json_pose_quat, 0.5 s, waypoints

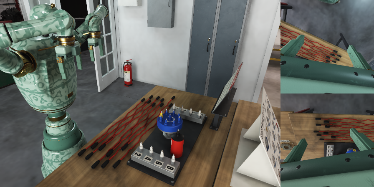R 407 -276 406, 0 0 -100, 0 100 0, 110. L 337 92 362, 0 0 -100, 0 100 0, 110. Base. Camera 928 -981 709, -25 85 -46, 96 27 -2
{"right": {"position": [0.407, -0.276, 0.406], "rotation": [0.001, 0.000, -1.000, 0.000], "gripper": 0.110}, "left": {"position": [0.337, 0.092, 0.362], "rotation": [0.001, 0.000, -1.000, 0.000], "gripper": 0.110}, "base": [0.000, 0.000, 0.000]}

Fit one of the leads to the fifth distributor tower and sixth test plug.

{"right": {"position": [0.406, -0.275, 0.406]}, "left": {"position": [0.336, 0.092, 0.362]}, "base": [0.064, 0.016, -0.060]}
